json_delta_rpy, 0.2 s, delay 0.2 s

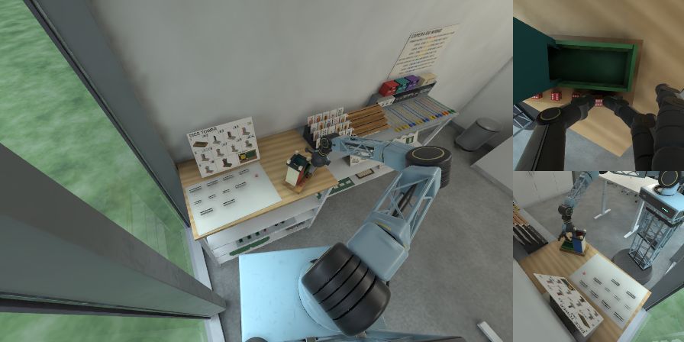R 752 -234 56, 5 13 -99, 73 -68 -5, 11, tips 0 -18 176, 30 104 172, 0 17 178, -30 100 174. Camera 14 196 1078, 60 -6 -80, -10 -100 0

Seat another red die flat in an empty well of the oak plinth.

{"arm": {"grip": 0.06, "thumb": {"thumb_x": 0.0, "thumb_y": -6.1, "thumb_z": 1.6}, "middle": {"middle_x": 0.0, "middle_y": 6.2, "middle_z": 2.3}}}
